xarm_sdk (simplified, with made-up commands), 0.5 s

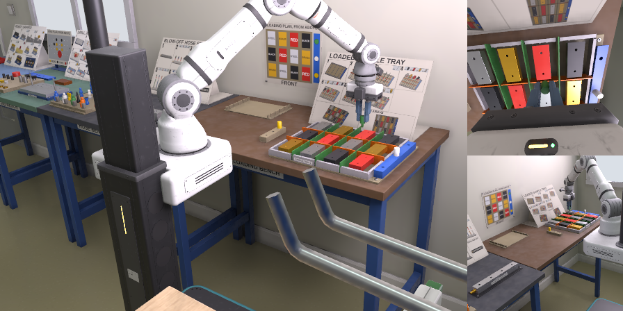R 579 -353 112, 0 0 -100, -3 -100 0, 17. Base. Camera -914 -978 673, 71 58 -40, 61 -79 -6
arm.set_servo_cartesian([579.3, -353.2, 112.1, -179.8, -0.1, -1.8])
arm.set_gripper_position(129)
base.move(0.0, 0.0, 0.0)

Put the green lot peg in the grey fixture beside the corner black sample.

arm.set_servo_cartesian([601.4, -471.7, 107.0, -180.1, -0.3, -1.8])
arm.set_gripper_position(0)
